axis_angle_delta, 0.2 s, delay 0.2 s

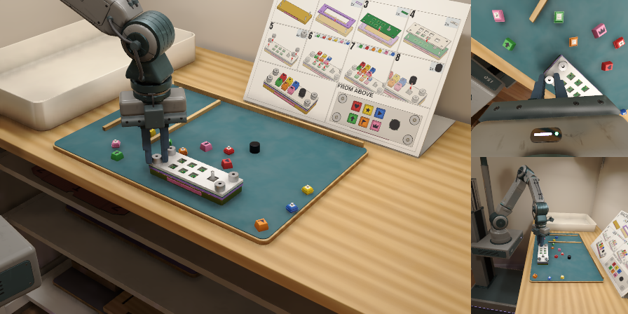R 408 -160 831, 0 0 -100, 83 -56 0, 17. Camera -167 -991 1428, 58 63 -52, 73 -68 0

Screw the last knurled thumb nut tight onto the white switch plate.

position: 0.0 -0.1 0.1; rotation: 0.00 0.00 -1.00 57.7; gripper: 1.3
